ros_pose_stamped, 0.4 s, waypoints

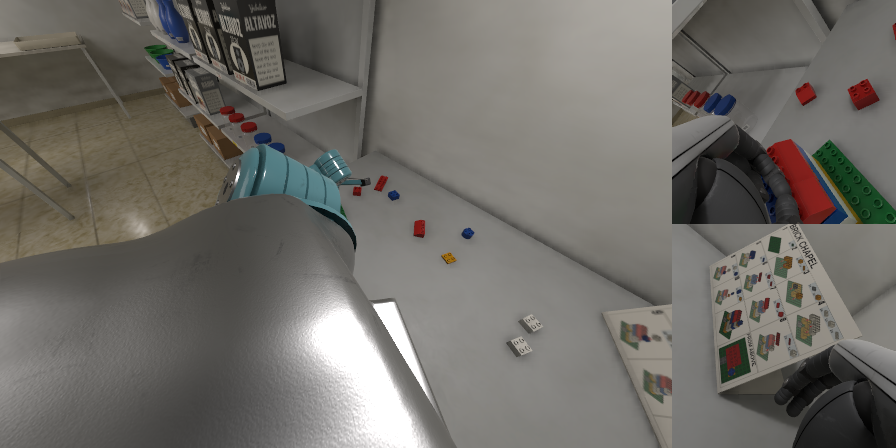R 469 -300 237, 0 0 -100, 96 29 0, 51, tips 15 14 124, 21 80 125, 4 79 125. L 183 600 90, 0 0 -100, 4 -100 0, 0, tips 18 -39 105, 19 -53 106, 6 -44 72. Base. Head 78 49. Camera 91 76 583, 14 65 -75, 98 -21 0
right_pose: {position: {x: 0.4693, y: -0.3004, z: 0.2371}, orientation: {x: 0.596, y: 0.803, z: 0.000, w: 0.000}}
right_gripper: {position: 0.0506}
right_thumb: {thumb_x: 0.0147, thumb_y: 0.0138, thumb_z: 0.1245}
right_index: {index_x: 0.0209, index_y: 0.0797, index_z: 0.1253}
right_middle: {middle_x: 0.0042, middle_y: 0.0791, middle_z: 0.1253}
left_pose: {position: {x: 0.1832, y: 0.6004, z: 0.0896}, orientation: {x: -1.000, y: -0.021, z: 0.000, w: 0.001}}
left_gripper: {position: 0.0000}
left_thumb: {thumb_x: 0.0182, thumb_y: -0.0387, thumb_z: 0.1047}
left_index: {index_x: 0.0193, index_y: -0.0527, index_z: 0.1063}
left_middle: {middle_x: 0.0063, middle_y: -0.0436, middle_z: 0.0725}
base: {forward: 0.0000, left: 0.0000, turn_left: 0.000}
head: {pan: 1.360, tilt: 0.849}

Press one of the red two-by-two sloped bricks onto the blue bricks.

right_gripper: {position: 0.0511}
right_thumb: {thumb_x: 0.0146, thumb_y: 0.0130, thumb_z: 0.1240}
right_index: {index_x: 0.0209, index_y: 0.0802, index_z: 0.1254}
right_middle: {middle_x: 0.0042, middle_y: 0.0793, middle_z: 0.1253}
left_pose: {position: {x: 0.1852, y: 0.5999, z: 0.0881}, orientation: {x: -1.000, y: -0.023, z: 0.000, w: -0.003}}
left_thumb: {thumb_x: 0.0179, thumb_y: -0.0381, thumb_z: 0.1058}
left_index: {index_x: 0.0188, index_y: -0.0559, index_z: 0.1075}
left_middle: {middle_x: 0.0060, middle_y: -0.0436, middle_z: 0.0747}
